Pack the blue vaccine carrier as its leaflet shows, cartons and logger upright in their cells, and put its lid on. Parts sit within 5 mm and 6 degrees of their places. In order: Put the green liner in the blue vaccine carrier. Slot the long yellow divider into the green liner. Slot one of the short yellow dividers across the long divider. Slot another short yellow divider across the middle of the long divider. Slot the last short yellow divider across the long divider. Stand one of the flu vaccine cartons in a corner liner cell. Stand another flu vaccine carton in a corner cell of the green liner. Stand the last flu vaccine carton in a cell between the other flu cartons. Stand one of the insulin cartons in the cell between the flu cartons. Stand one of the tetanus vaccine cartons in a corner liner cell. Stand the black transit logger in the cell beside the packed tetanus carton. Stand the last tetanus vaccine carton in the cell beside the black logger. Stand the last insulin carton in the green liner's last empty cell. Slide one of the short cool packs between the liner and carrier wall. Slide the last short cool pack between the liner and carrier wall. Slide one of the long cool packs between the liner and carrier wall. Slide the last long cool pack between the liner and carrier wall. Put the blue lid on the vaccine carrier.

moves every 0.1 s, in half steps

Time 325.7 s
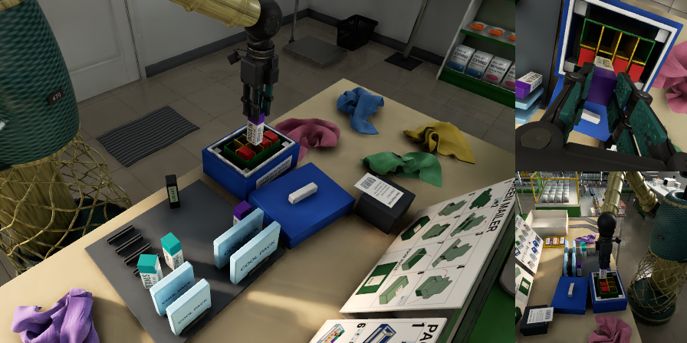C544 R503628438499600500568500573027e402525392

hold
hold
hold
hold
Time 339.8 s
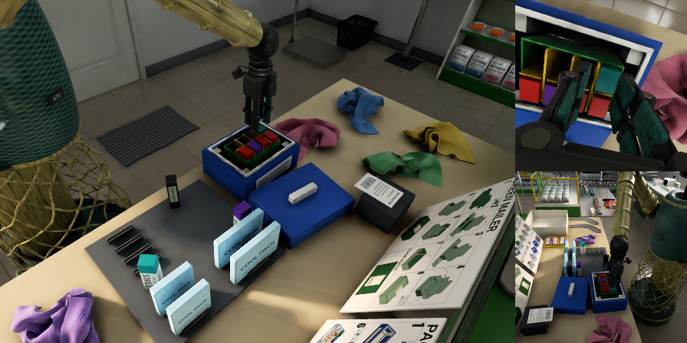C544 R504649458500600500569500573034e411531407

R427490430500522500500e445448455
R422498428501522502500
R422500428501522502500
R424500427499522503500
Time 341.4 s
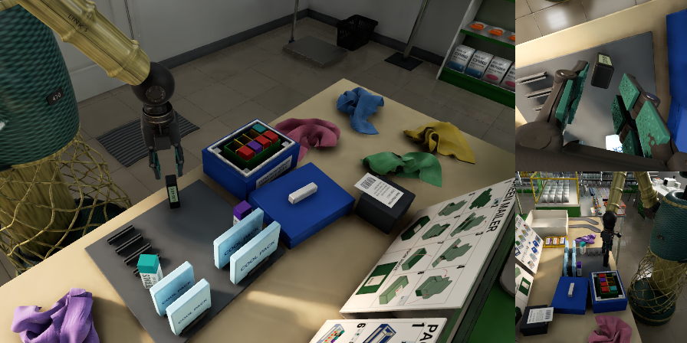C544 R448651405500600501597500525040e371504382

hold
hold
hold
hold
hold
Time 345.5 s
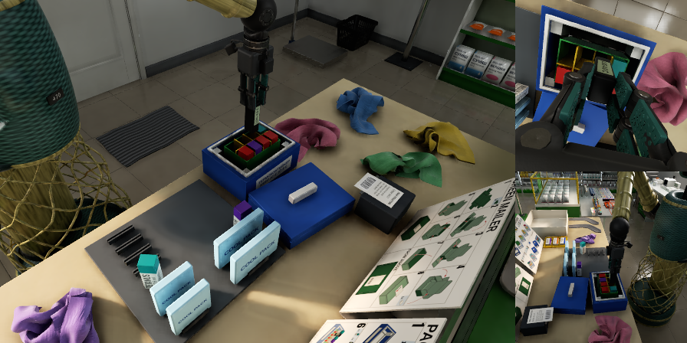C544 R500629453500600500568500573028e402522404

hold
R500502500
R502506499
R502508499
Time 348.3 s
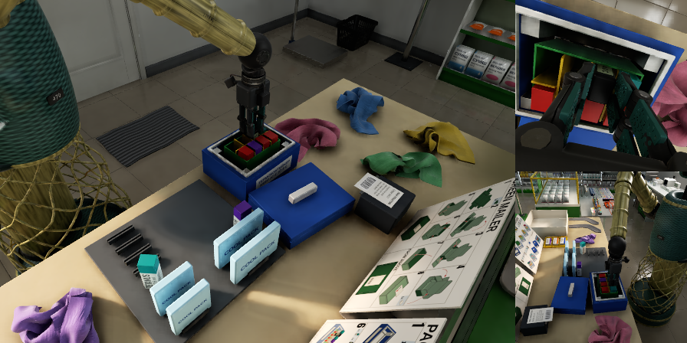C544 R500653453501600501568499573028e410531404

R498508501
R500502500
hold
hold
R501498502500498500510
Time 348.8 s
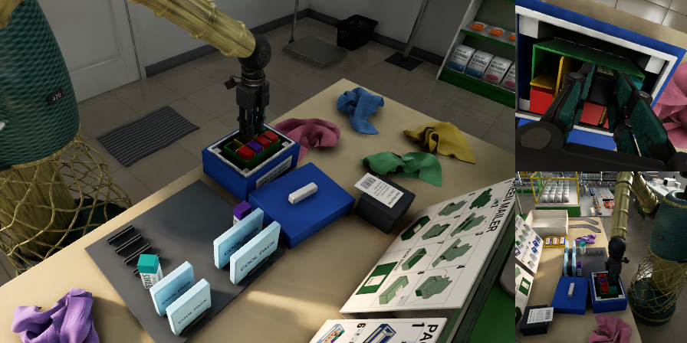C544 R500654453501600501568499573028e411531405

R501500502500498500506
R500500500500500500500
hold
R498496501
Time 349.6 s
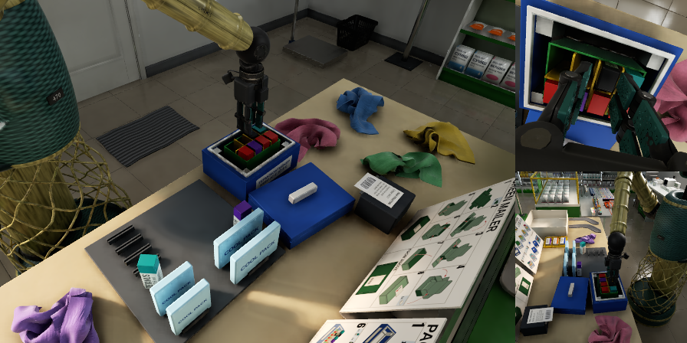C544 R498648449501600501566499575034e407527400

R452494401500480500500e459482413
R451500399501482502500e457486414
R451500403499482503500e457488418
R453500403498480501500e453490420
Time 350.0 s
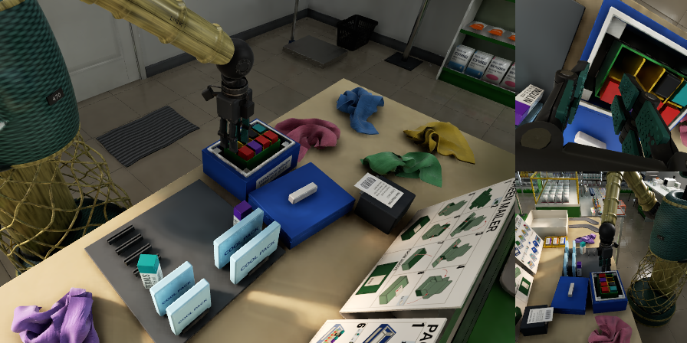C544 R487647428501600501555499584040e397524382

R452500401498480501500e450494419
R451500399498482501500e448498419
R450502402499482503500
R451502403499480503500
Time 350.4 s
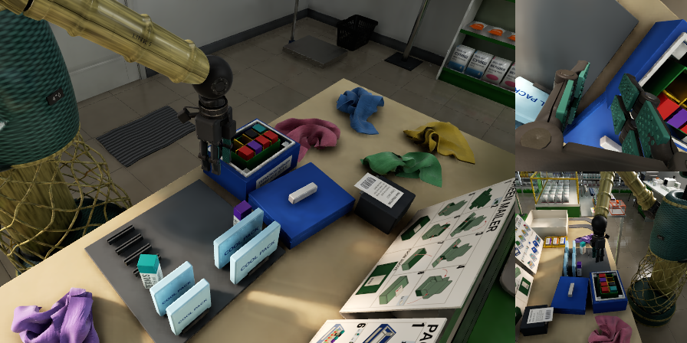C544 R477647406501600501542499591040e386523364

R452500401498480501500e439506423
R452500401498482501500e437510422
R451502399498482501500e436512426
R453500403498482501500e435512429
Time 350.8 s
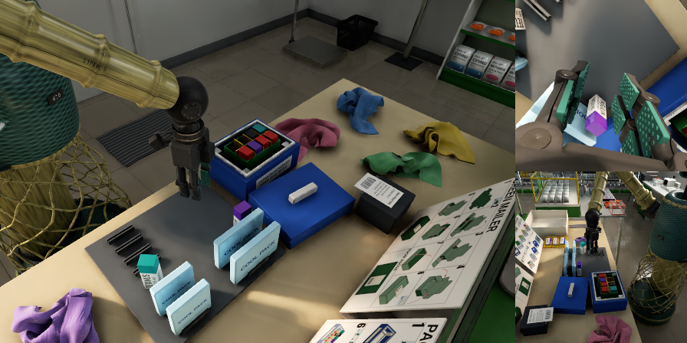C544 R467648387501600501530499595040e372525347

R451500403499482503500e434516432
R450500402499482503500e431520435
R452500401498480501500e428524438
R453500403498480501500e429526440
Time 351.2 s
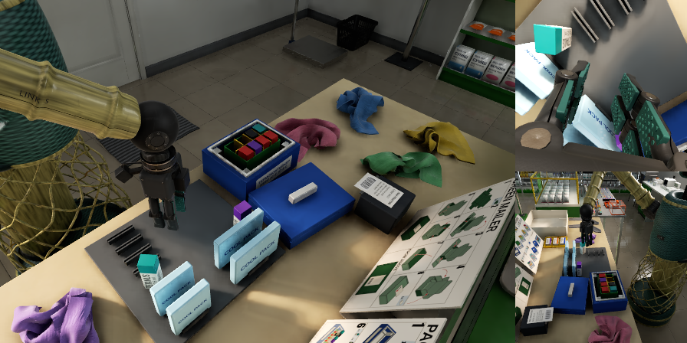C544 R455648363500600501514499599040e356530332

R457502409498482501500e434526447
R462506420498484501500e444524458
R475512448498490501500e467518472
R487516473
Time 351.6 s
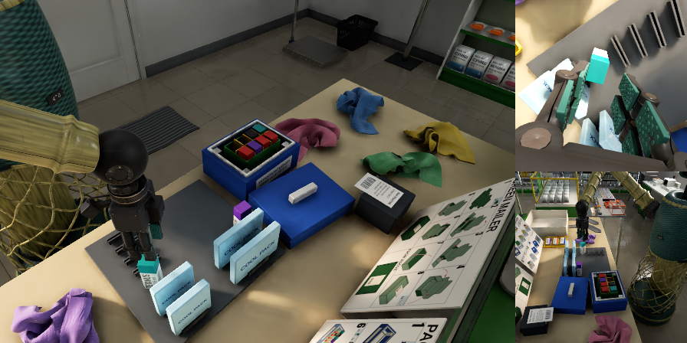C544 R447650347501600501503499600040e344535322

R496512491
hold
hold
hold
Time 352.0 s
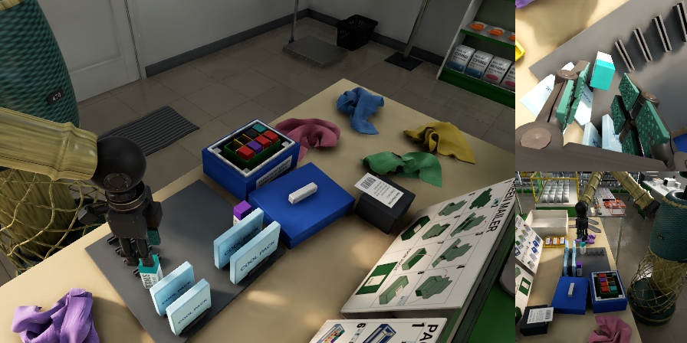C544 R447651345500600500503500600040e344536321

hold
R501500502
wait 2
R499518503
R500536504
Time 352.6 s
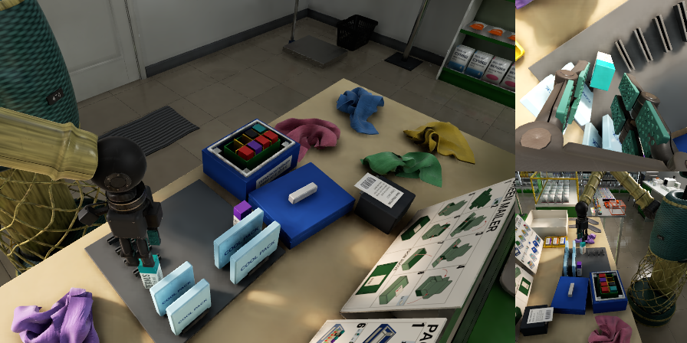C544 R447653345500600500503500600040e345536322

R501542504
R501534502
R498524501
R498514501e503512492
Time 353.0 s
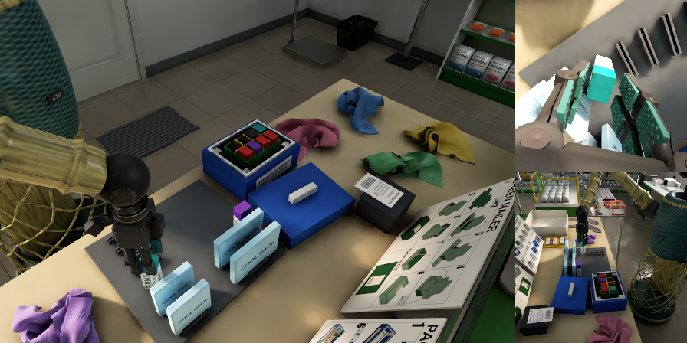C544 R447661346500600500503500600040e349538322

Re500510494
hold
hold
R501498502500500500480
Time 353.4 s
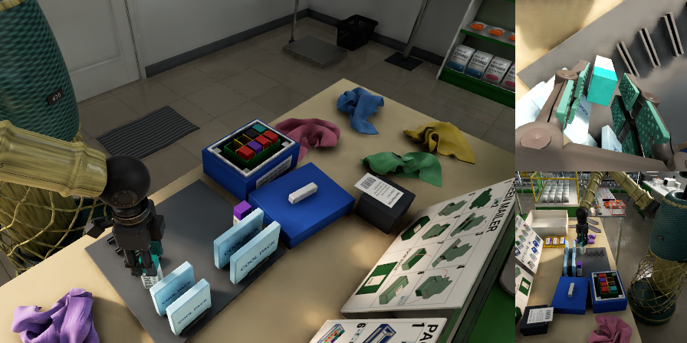C544 R447661346500600500503500600040e349539321

hold
hold
hold
R499498503
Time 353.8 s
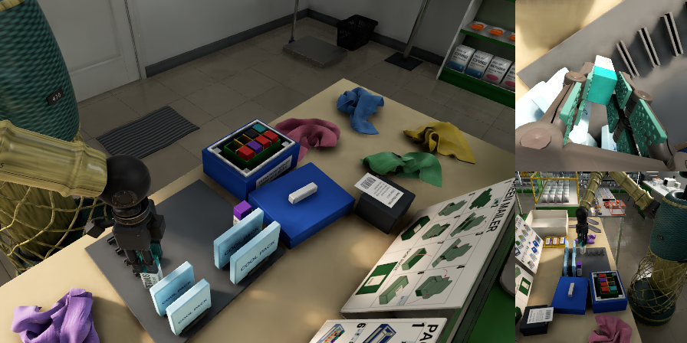C544 R447661346500600500503500600027e349539321

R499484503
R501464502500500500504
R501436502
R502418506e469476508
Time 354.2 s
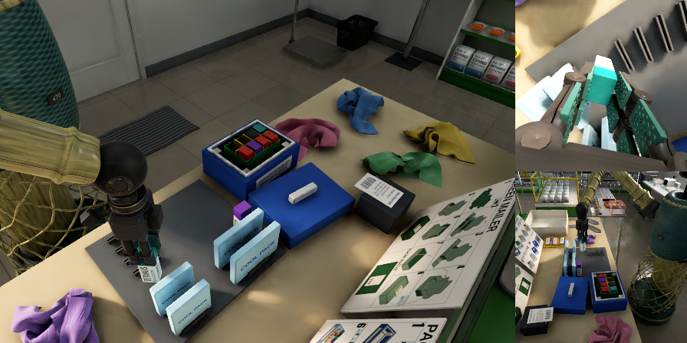C544 R447652346500600500503500600027e345536322

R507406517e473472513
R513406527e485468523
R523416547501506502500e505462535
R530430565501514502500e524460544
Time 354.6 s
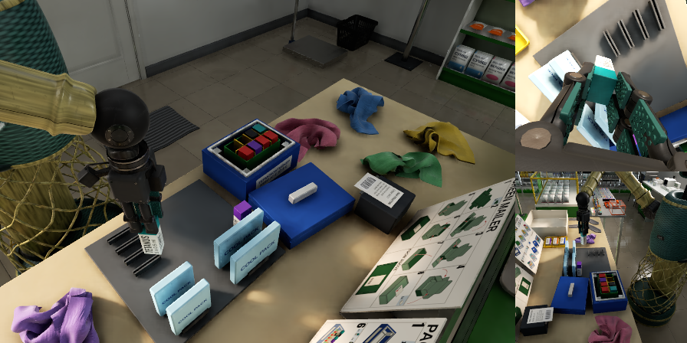C544 R450633353500600501506499600027e342529326

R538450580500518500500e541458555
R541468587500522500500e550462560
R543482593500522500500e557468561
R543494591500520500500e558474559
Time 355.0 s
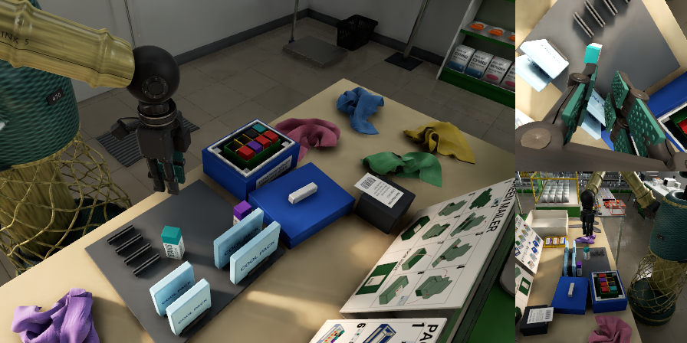C544 R459626372499600500522500598021e353521339

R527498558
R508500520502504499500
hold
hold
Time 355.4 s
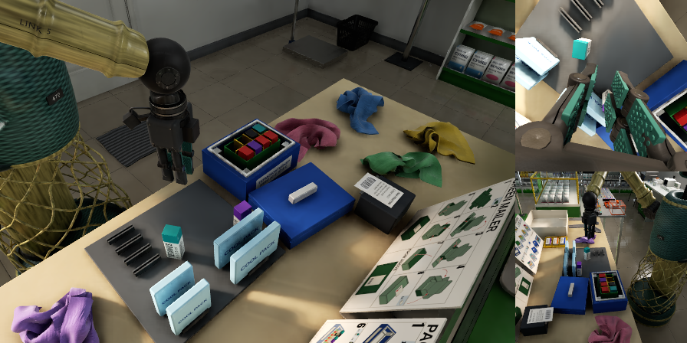C544 R461626377500600500525500597021e357519344

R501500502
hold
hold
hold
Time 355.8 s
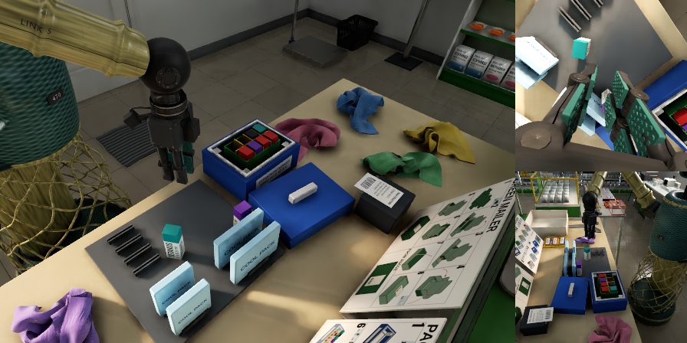C544 R461626377500600501525500597021e357519344

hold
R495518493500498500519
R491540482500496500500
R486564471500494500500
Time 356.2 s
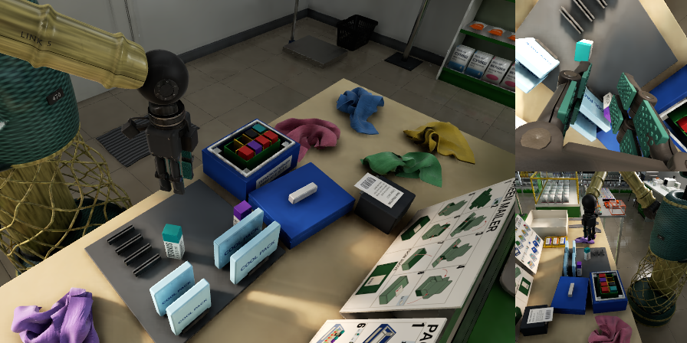C544 R460632374500600501523500597040e358520343

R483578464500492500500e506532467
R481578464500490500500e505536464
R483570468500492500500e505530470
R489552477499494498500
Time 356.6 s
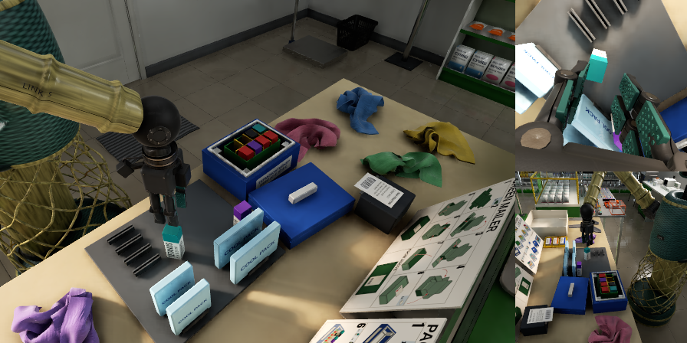C544 R456648367499600501517499599040e359527336

R492534486
R495514493
R497504499500500500500
hold
hold
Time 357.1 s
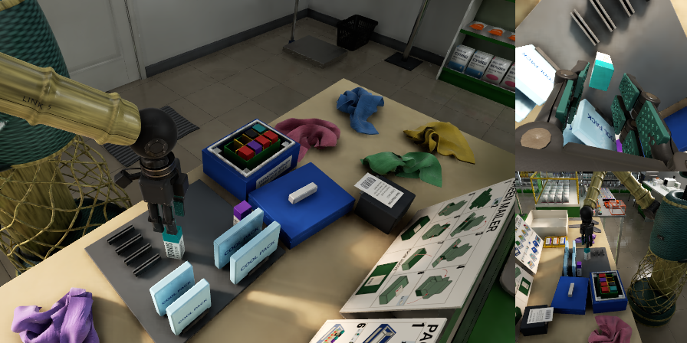C544 R456652365500600501516499599040e360529334

hold
R501516502
R501534502
R500542500
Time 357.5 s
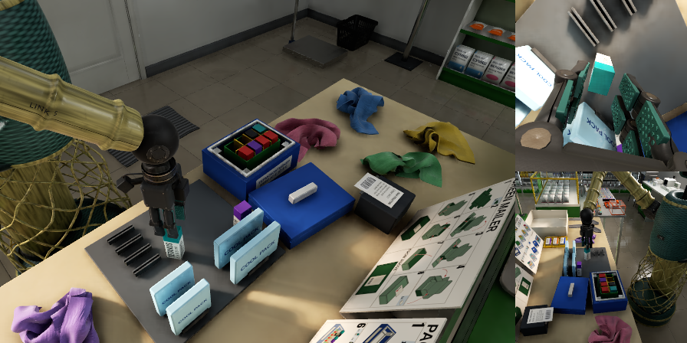C544 R456656366500600501516499599040e362529335

R500536500e518514497
R499522503e511512496
R499512503
R501506502
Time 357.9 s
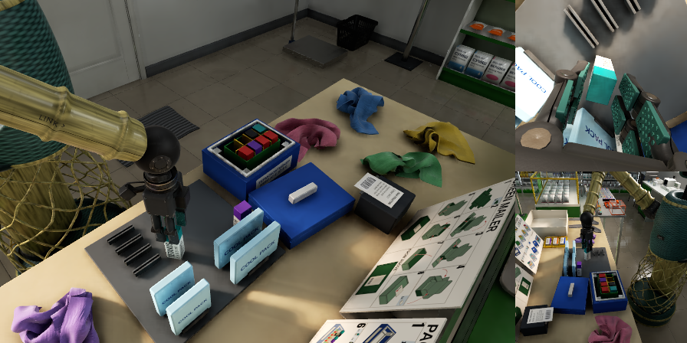C544 R456661366500600501516499599040e364532334

hold
hold
R500498500500500500480
hold
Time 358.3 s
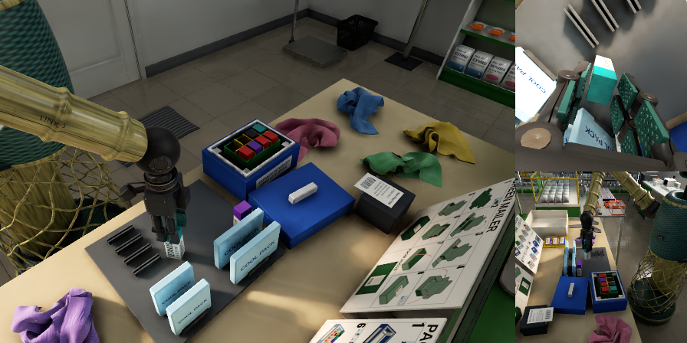C544 R456661365500600501516499599029e365532334

hold
hold
R498496501
R498482501
R501464502500500500504
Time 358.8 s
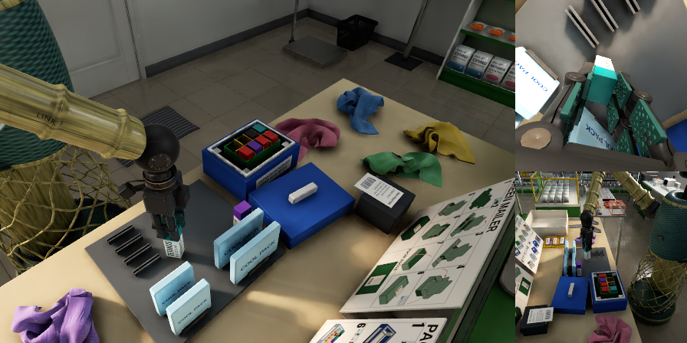C544 R456659365500600501516499599027e364531334

R501438504
R502418506e465476505
R507406517e470474510
R513406527e480470521
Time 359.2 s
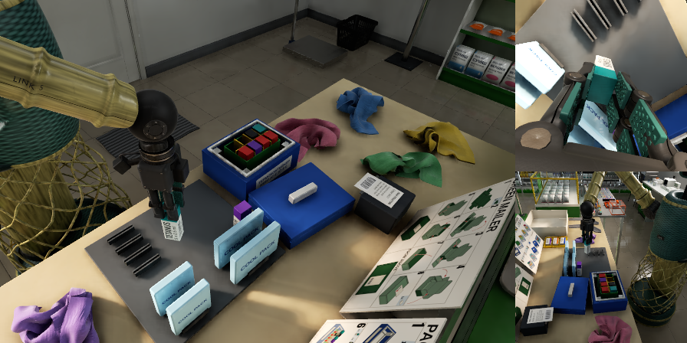C544 R457641368500600501516499599027e357526336

R523416547498506501500e500466537
R530430565498514501500e519466548
R539450581500520500500e535468561
R542468589500522500500e546472568
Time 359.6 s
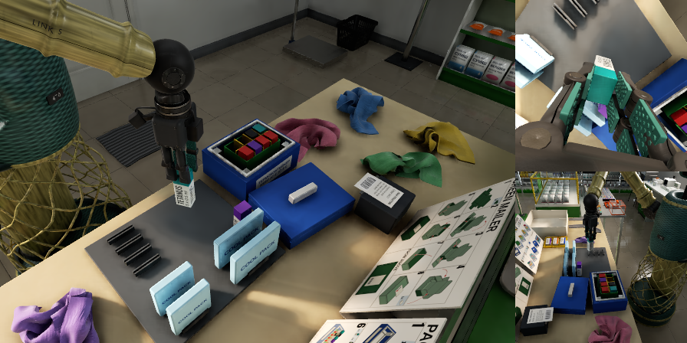C544 R464627382500600500527500596027e360519346

R543484593500522500500
R544492594502520499500
R542500595502520499500e555490568
R544500594502520499500e555494568
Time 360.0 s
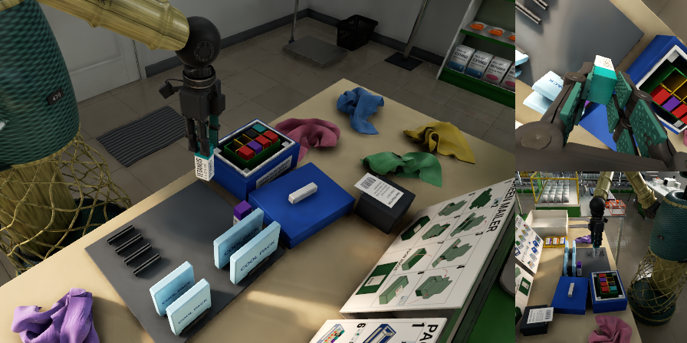C544 R472626400499600500540500592027e372514362

R544500594502520499500e552494572
R544500594499518498500e551496574
R544500594499518498500
R542500595502520499500
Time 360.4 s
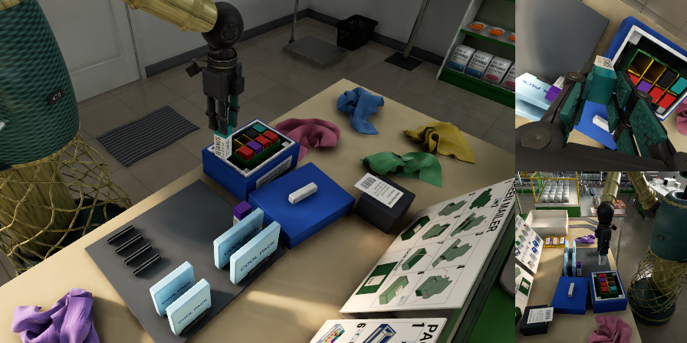C544 R483626423499600500554501584027e384514379

R542500593502520499500
R543500591499518498500e542510574
R540502585499518498500
R533508573502518499500
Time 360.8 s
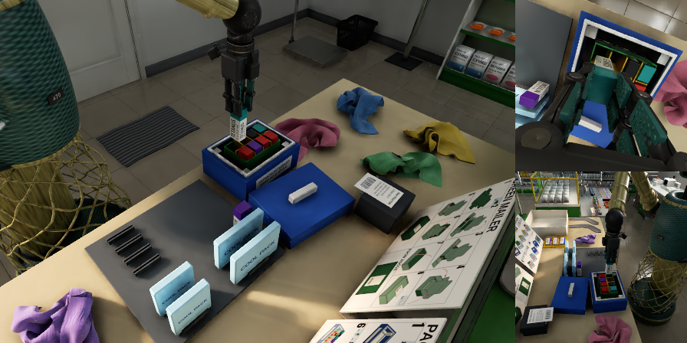C544 R491626440499600499564501576027e393515395

R522514549
R510516526
R503510507
hold
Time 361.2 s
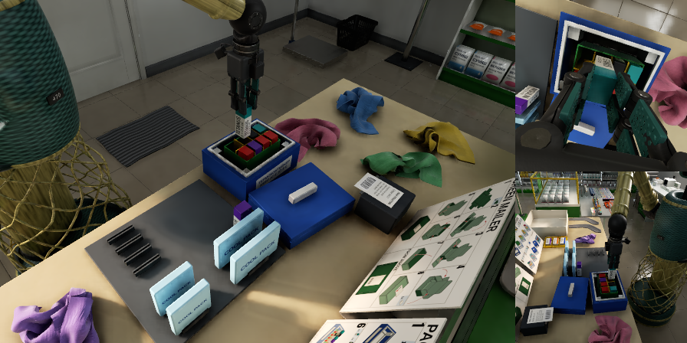C544 R494629447500600500568500573027e397517401

hold
hold
hold
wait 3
R499504498
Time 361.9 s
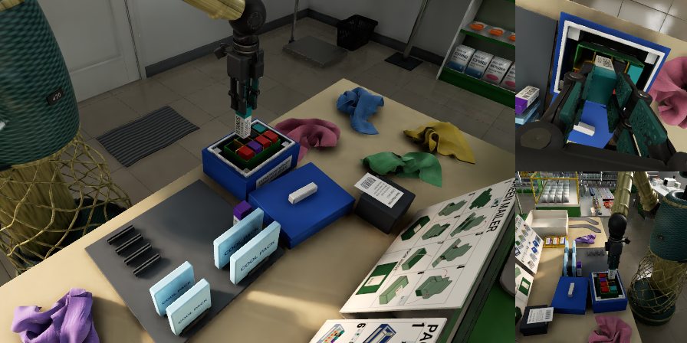C544 R494629447500600500568500574027e397517401

R499508498
R502510499
R502510499
R500510500
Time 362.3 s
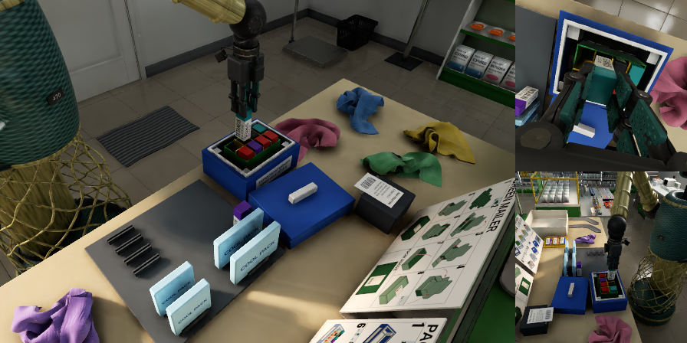C544 R494631447500600500568500574027e398518401

R500510500
R500516500
R500524500
R500532500e513512499
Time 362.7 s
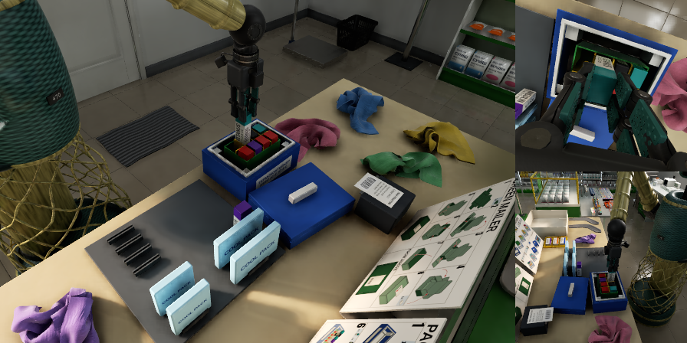C544 R494636447500600500568500574027e399519402

R500540500e516514498
R500552500e520518503
R499560503e522522506
R499556503e520522507
